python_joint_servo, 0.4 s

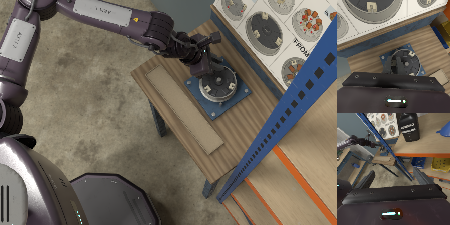R joints 83 128 -69 121 -50 56 -88, 348 -391 316, 52 69 -51, 54 -72 -43, 110. L joints 96 50 -110 95 -41 -11 -70, 638 198 94, 55 -21 -81, -36 -93 0, 12. Torso joints 726. Base. Camera 332 -192 1291, 9 26 -96, 89 -46 -4
right.servo_j([1.444, 2.228, -1.208, 2.112, -0.869, 0.982, -1.537])
right.gripper.move(0.110)
left.servo_j([1.678, 0.879, -1.919, 1.656, -0.713, -0.198, -1.217])
left.gripper.move(0.012)
torso.move(0.726)
base.move(0.000, 0.000, 0.000)

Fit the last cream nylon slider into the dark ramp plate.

left.servo_j([1.659, 0.874, -1.924, 1.650, -0.695, -0.211, -1.220])
left.gripper.move(0.006)
